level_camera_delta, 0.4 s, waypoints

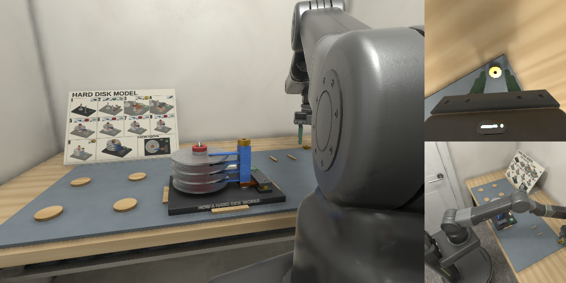R 382 221 843, -1 100 0, 96 1 -27, 42. Base. Camera 261, -1 24 97, 100 3 0

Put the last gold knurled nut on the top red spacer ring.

R500515500500499500500 B500500500
